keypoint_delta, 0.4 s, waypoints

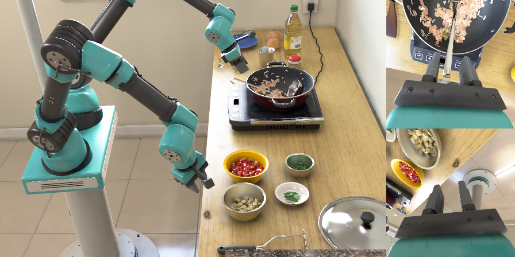R -57 918 1088, 24 94 24, -66 34 -67, 32. L 136 859 1724, 50 87 6, 2 6 -100, 40. Camera 1098, -4 55 83, 100 8 0

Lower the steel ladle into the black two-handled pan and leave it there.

R500500500 L439463497499500500499500500
